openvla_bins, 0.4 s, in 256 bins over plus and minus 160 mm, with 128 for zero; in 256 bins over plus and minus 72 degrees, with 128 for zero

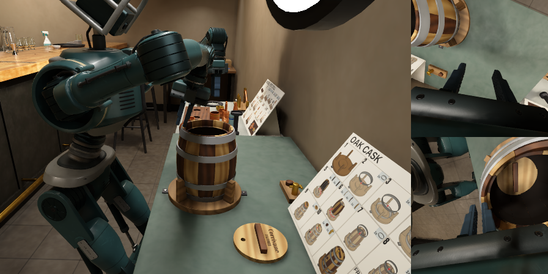R -73 -47 886, -30 89 35, 95 28 11, 10. L 38 -168 1104, -1 98 19, -15 -19 97, 52. Base. Camera 531, 4 -93 -36

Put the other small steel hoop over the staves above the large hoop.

150 107 103 128 129 127 79 128 128 128 128 128 128 121 128 128 128
